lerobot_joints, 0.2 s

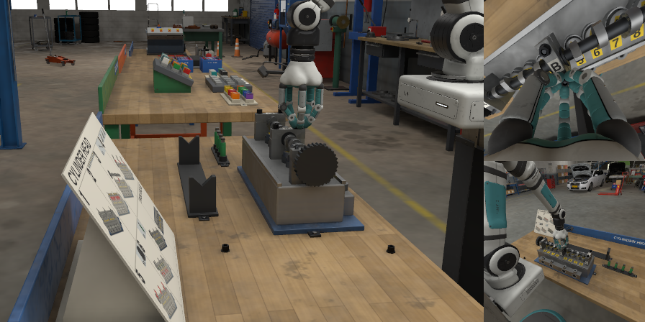R joints 3 12 130 0 38 170, 452 -23 192, 0 0 -100, -99 -12 0, 12, tips 0 -13 147, 14 -5 147, 10 12 148, -8 11 147, -12 -4 147. Torso joints 733. Base. Camera 825 1316 466, -16 -95 -26, -99 17 1
{"j1.pos": 3.4, "j2.pos": 12.0, "j3.pos": 129.9, "j4.pos": 0.0, "j5.pos": 38.1, "j6.pos": 169.6, "grip.pos": 8, "thumb_x.pos": 0.0, "thumb_y.pos": -12.9, "thumb_z.pos": 146.9, "index_x.pos": 13.5, "index_y.pos": -5.0, "index_z.pos": 147.1, "middle_x.pos": 9.6, "middle_y.pos": 12.2, "middle_z.pos": 147.5, "ring_x.pos": -8.0, "ring_y.pos": 11.2, "ring_z.pos": 146.8, "little_x.pos": -11.8, "little_y.pos": -4.0, "little_z.pos": 146.6, "t1.pos": 733.1, "forward.pos": 0.0, "left.pos": 0.0, "turn_left.pos": 0.0}

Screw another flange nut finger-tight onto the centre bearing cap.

{"j1.pos": 3.4, "j2.pos": 11.6, "j3.pos": 129.9, "j4.pos": -0.1, "j5.pos": 38.5, "j6.pos": 155.5, "grip.pos": 8, "thumb_x.pos": 0.0, "thumb_y.pos": -13.5, "thumb_z.pos": 145.9, "index_x.pos": 12.8, "index_y.pos": -4.1, "index_z.pos": 146.2, "middle_x.pos": 9.1, "middle_y.pos": 11.8, "middle_z.pos": 146.3, "ring_x.pos": -8.4, "ring_y.pos": 11.6, "ring_z.pos": 145.8, "little_x.pos": -12.5, "little_y.pos": -3.8, "little_z.pos": 145.6, "t1.pos": 733.1, "forward.pos": -0.1, "left.pos": 0.1, "turn_left.pos": 0.0}
